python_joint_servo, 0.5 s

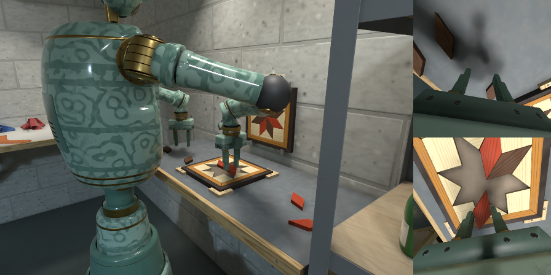R joints 74 46 -99 117 -141 91 -41, 365 -183 918, 0 0 -100, 100 -2 0, 38. L joints 69 45 -93 117 93 -95 -35, 366 176 919, 0 -1 -100, 67 -75 1, 50. Torso joints 412. Base. Camera -226 -869 1275, 55 79 -26, 81 -58 -2
right.servo_j([1.287, 0.795, -1.723, 2.039, -2.457, 1.590, -0.711])
right.gripper.move(0.038)
left.servo_j([1.212, 0.783, -1.629, 2.034, 1.632, -1.660, -0.613])
left.gripper.move(0.050)
torso.move(0.412)
base.move(0.000, 0.000, 0.000)

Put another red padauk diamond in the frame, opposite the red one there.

right.servo_j([1.272, 0.736, -1.727, 1.996, -2.467, 1.585, -0.702])
right.gripper.move(0.036)
left.servo_j([1.127, 1.099, -1.605, 2.114, 1.550, -1.521, -0.899])
